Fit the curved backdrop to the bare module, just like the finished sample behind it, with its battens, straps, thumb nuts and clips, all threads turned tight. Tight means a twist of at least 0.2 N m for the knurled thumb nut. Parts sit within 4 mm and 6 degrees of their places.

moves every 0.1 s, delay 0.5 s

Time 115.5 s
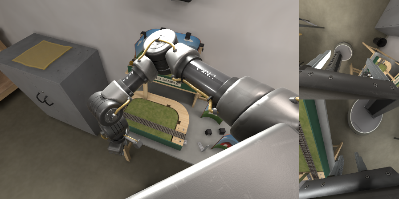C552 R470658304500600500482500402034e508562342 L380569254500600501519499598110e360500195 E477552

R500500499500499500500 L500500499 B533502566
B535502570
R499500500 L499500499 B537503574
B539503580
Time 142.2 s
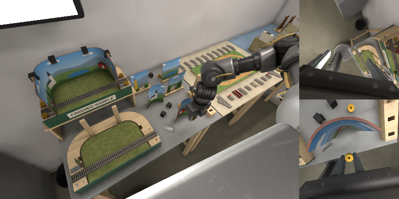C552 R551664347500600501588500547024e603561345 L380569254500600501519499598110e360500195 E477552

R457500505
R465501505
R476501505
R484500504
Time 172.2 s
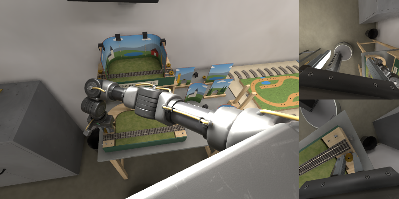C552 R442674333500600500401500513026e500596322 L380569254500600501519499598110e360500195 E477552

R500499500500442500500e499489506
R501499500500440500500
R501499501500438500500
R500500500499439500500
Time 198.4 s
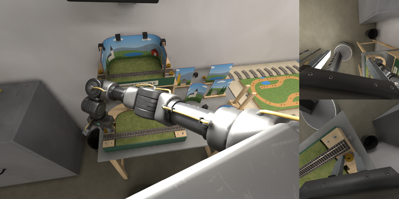C552 R442674333500600499401500513031e500596321 L380569254500600501519499598110e360500195 E477552

R500500500500476500500
hold
hold
hold
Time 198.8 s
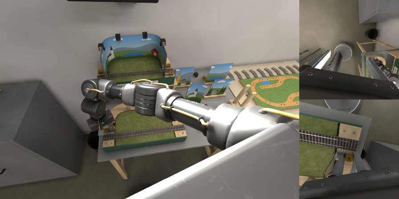C552 R442674333500600500423500436031e499592324 L380569254500600501519499598110e360500195 E477552

hold
hold
hold
R500499500500506500500
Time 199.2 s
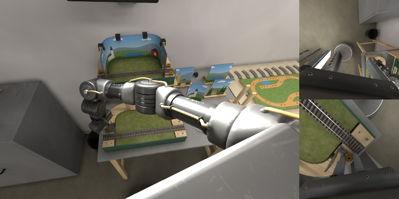C552 R442674333500600500457500410025e499591324 L380569254500600501519499598110e360500195 E477552

R500499500500512500500
R500499500500515500500
R500499499500515500500
R501499499500515500500
R501500499500515500500
R500500499500514500500
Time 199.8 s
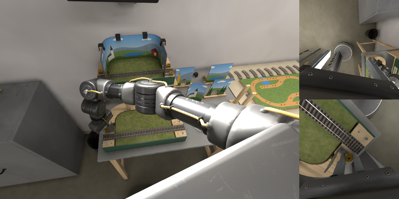C552 R442674333500600500452500412024e499591324 L380569254500600501519499598110e360500195 E477552

R500500499500514500500
R500500500499514500500
R500500500499515500500
R500500500500516500500
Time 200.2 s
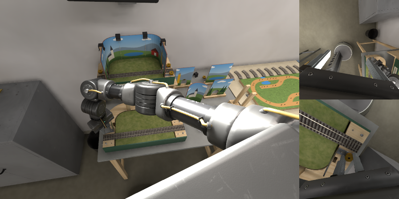C552 R442674333500600500434500424024e499592324 L380569254500600501519499598110e360500195 E477552

R500500500500515500500
R500500500500511500500
R500500499500508500500
R500500499500506500500
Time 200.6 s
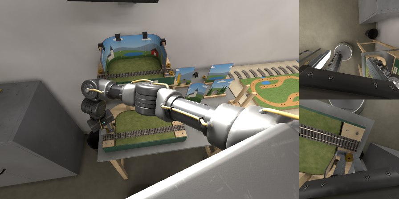C552 R442674333500600499421500439023e499593324 L380569254500600501519499598110e360500195 E477552

R500500499500505500500
R500500500500505500500
R500500500500506500500
R500500500500510500500
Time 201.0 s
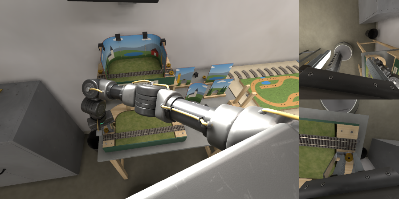C552 R442674333500600500411500454024e499593323 L380569254500600501519499598110e360500195 E477552

R500500500500512500500
R500500500500509501500
hold
hold
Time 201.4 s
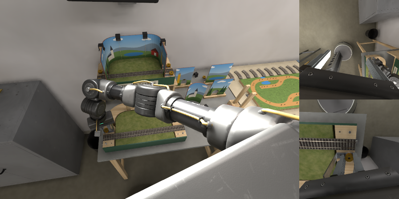C552 R442674333500600500408500460024e499593323 L380569254500600501519499598110e360500195 E477552

hold
hold
hold
hold
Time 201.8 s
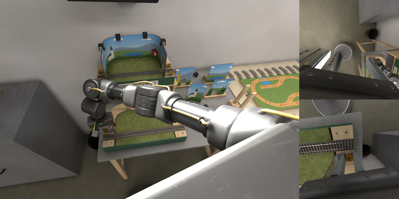C552 R442674333500600500404500472024e500594323 L380569254500600501519499598110e360500195 E477552

hold
hold
hold
R500500500500500500514
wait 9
R501499500
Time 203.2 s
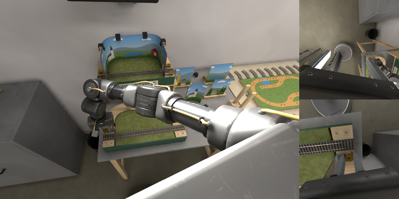C552 R442674333499600500404499472031e500594323 L380569254500600501519499598110e360500195 E477552

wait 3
R500500500500488500500
R500500500500468500500
R500499500500453500500
R500499500500448501500
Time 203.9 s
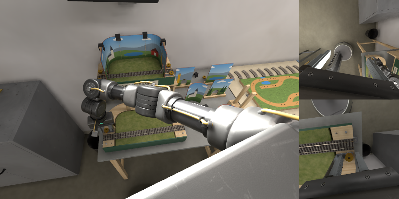C552 R442674333500600500404500472038e500594323 L380569254500600501519499598110e360500195 E477552

R500500500500447501500
R500500500500459500500
R500500500500479500500
hold
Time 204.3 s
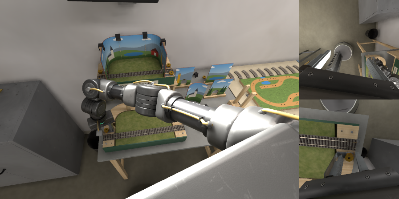C552 R442674333500600500416500445038e500594323 L380569254500600501519499598110e360500195 E477552

R501500500
hold
hold
hold
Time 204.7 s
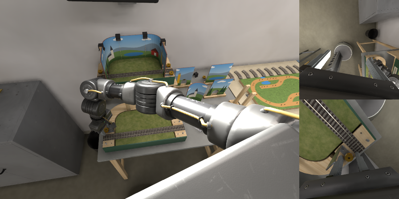C552 R442674333499600499467499406038e499591325 L380569254500600501519499598110e360500195 E477552

R500500500500500500462
hold
hold
hold
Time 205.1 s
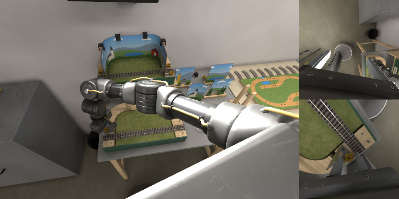C552 R442674333499600499468499405038e500591325 L380569254500600501519499598110e360500195 E477552

hold
hold
hold
hold
hold
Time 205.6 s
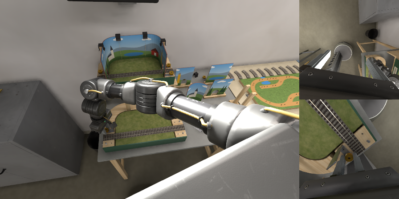C552 R442674333499600499468499405024e500591325 L380569254500600501519499598110e360500195 E477552

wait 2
R500499500500504500500
R500499500500510500500
R500500500500515500500
R501500500500514500500
R501500500500510500500
R501500500500507500500
R501500500500506500500
R500500500500506500500
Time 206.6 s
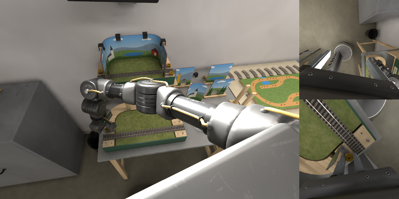C552 R442674333499600499463499407024e500591325 L380569254500600501519499598110e360500195 E477552

R500500500500510500500
R500500500500514500500
R500500500500516500500
R500500500500516500500
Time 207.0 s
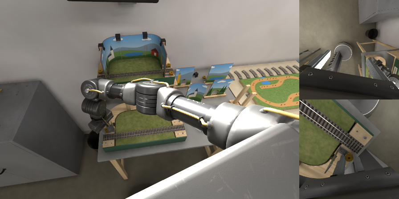C552 R442674333499600500449499414024e500592325 L380569254500600501519499598110e360500195 E477552

R500500500500516500500
R501500500499516500500
R501500500499516500500
R500500500501494500500
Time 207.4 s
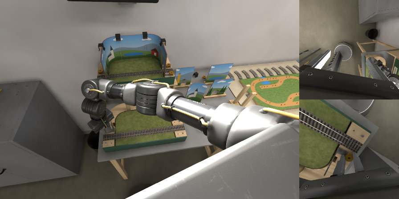C552 R442674333499600500437499422024e500593324 L380569254500600501519499598110e360500195 E477552

R500500500501488500500
hold
R500500500
hold
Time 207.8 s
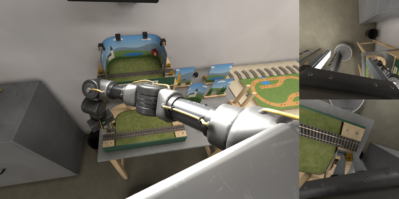C552 R442674333499600500421499438023e500593324 L380569254500600501519499598110e360500195 E477552

R500500500500500500515
hold
hold
hold
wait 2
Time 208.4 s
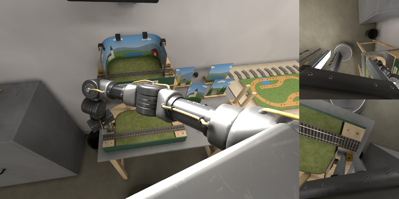C552 R442674333499600500424500435023e500593324 L380569254500600501519499598110e360500195 E477552

hold
R500500500500490500500
R500500500500471500500
R501500500500456500500
R501499500500462500500
R500499500500481500500
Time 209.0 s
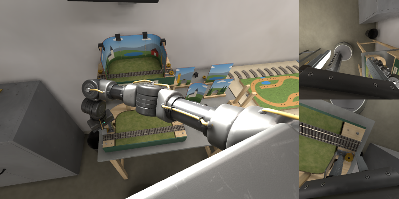C552 R442674333499600500424500435038e500593324 L380569254500600501519499598110e360500195 E477552

R500500501
hold
R501500500
hold
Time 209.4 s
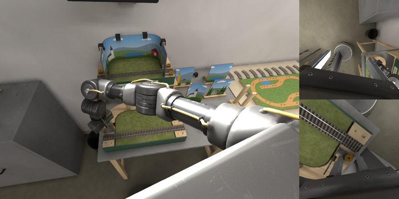C552 R442674333499600500452500412038e500592324 L380569254500600501519499598110e360500195 E477552

hold
hold
R500500500500500500463
hold
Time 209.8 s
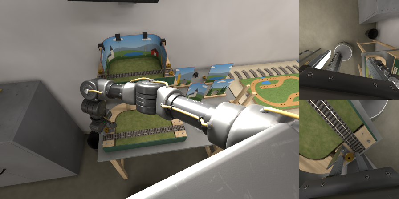C552 R442674333499600500468500405038e500591325 L380569254500600501519499598110e360500195 E477552

hold
hold
hold
hold
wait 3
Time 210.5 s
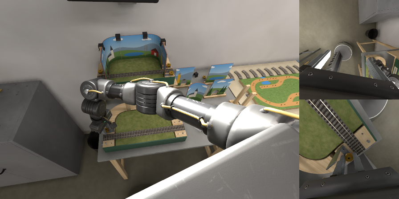C552 R442674333499600500468500405025e500591325 L380569254500600501519499598110e360500195 E477552

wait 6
R500500500500502501500
R500500500500506500500
R500500500500509500500
R500500500500509500500
R501500500500506500500
R501500500500504500500
R501500500500504500500
R500500500500504500500
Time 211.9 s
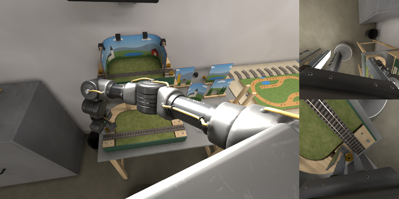C552 R442674333499600500465500406024e500592325 L380569254500600501519499598110e360500195 E477552

R500500500500506500500
R500500500500508500500
R500500500500509500500
R500500500500506500500
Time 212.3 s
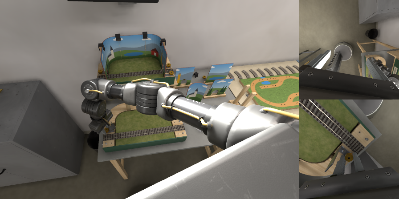C552 R442674333499600500457500410024e500592325 L380569254500600501519499598110e360500195 E477552

hold
hold
R501500500500500500514e501504498
hold
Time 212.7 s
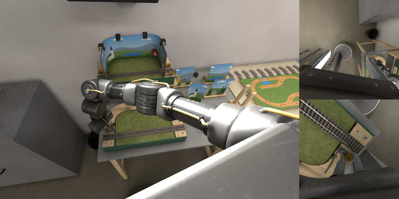C552 R442674333499600500449500414024e500592324 L380569254500600501519499598110e360500195 E477552

hold
hold
hold
hold
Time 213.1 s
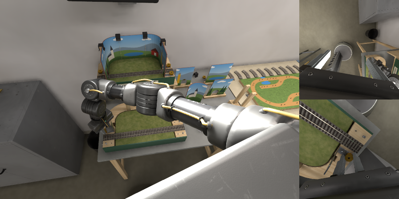C552 R442674333499600501445500416024e500593324 L380569254500600501519499598110e360500195 E477552

R500500500500500500462
hold
hold
hold
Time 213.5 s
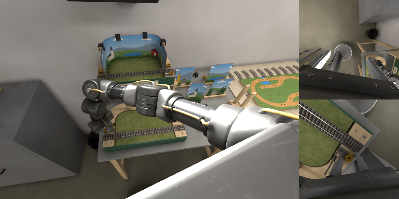C552 R442674333499600501445500416038e500594324 L380569254500600501519499598110e360500195 E477552

hold
hold
R500499500500504500500
R500499500500509500500
R500499500500513500500
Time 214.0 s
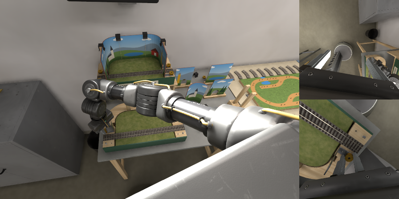C552 R442674333499600500445500416024e500594324 L380569254500600501519499598110e360500195 E477552

R500499500500514500500
R500499500500515500500
R500500500500514500500
R500500500500514500500
R500500500500515501500
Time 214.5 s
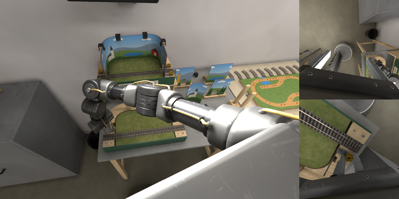C552 R442674333499600500438500421024e500594323 L380569254500600501519499598110e360500195 E477552

R500500500500496500500
hold
hold
hold
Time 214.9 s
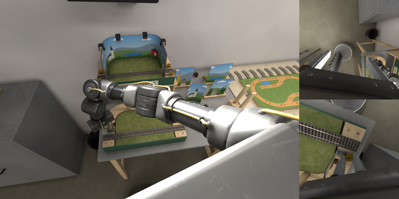C552 R442674333500600501424500435023e500595323 L380569254500600501519499598110e360500195 E477552

hold
R500500500500500500510
hold
hold
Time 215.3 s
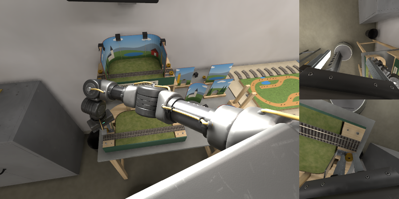C552 R442674333500600501424500435023e500595323 L380569254500600501519499598110e360500195 E477552

hold
hold
hold
R500492500e500489507
R500482500e499477514
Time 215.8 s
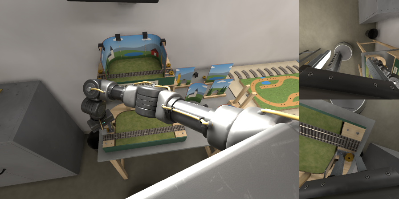C552 R442674333500600501424500435033e500595323 L380569254500600501519499598110e360500195 E477552

R500469500500499500500e499463521
R501460500e500455523
R503455500e501453521
R505454500499499499500e503454518
R512463501499496499500e510460518
R520475501500493500488e518468520
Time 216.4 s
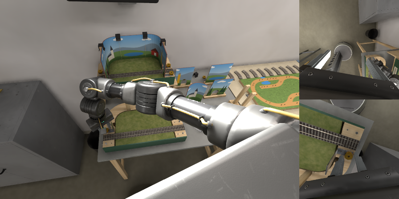C552 R441671333499600501424500435033e500590325 L380569254500600501519499598110e360500195 E477552

R534489502500487500500e531474524
R547500503499482500500e538475526
R558506504499479500500e544474526
R564508504499476500500e550483524
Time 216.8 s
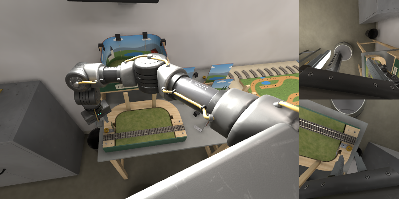C552 R442653333499600501425500434033e500572334 L380569254500600501519499598110e360500195 E477552

R567509504499475500500e555495521
R565509504499475500500e556500517
R566509504500475500500
R565508504500475500500
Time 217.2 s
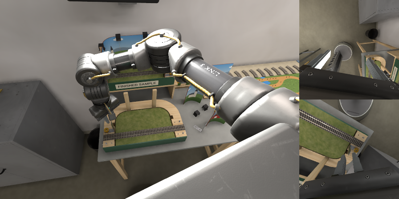C552 R455647334499600501438501422021e512560344 L381570254500600501519499598110e360500195 E477552

R565508504500476499500
R565509504500476499500
R565509504500475499500
R565509504500475500500
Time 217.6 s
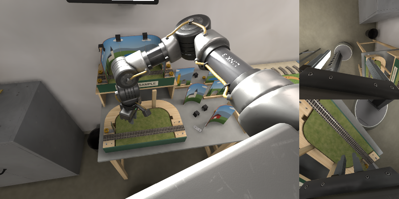C552 R482652336499600500468500405021e534556354 L380570254500600501519499598110e360500195 E477552

R565509504500475500500
R564509504500476500500
R565509504500475499500
R564508504500476499500
